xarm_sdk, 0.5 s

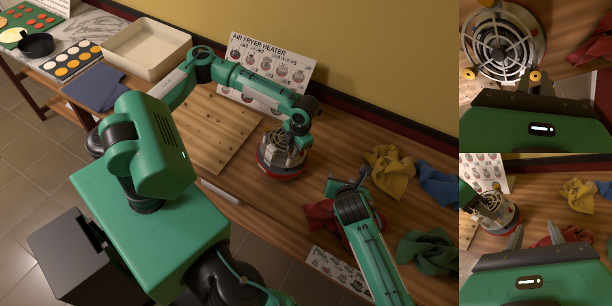R 567 -216 1101, 69 42 -59, 52 -85 0, 52. L 575 -23 1045, 1 -1 -100, -23 -97 0, 23. Base. Camera -10 -323 1887, 40 43 -81, 74 -67 1
right.set_servo_cartesian([567.4, -216.4, 1100.9, -180.0, -54.0, 31.4])
right.set_gripper_position(401)
left.set_servo_cartesian([574.8, -23.1, 1045.1, 179.7, -0.9, -13.3])
left.set_gripper_position(177)
base.move(0.0, 0.0, 0.0)

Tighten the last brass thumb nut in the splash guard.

right.set_servo_cartesian([567.2, -216.5, 1100.8, -180.1, -53.9, 31.5])
left.set_servo_cartesian([573.6, -22.8, 1044.2, 180.0, -0.4, -73.2])
left.set_gripper_position(0)
base.move(0.0, 0.2, 0.0)
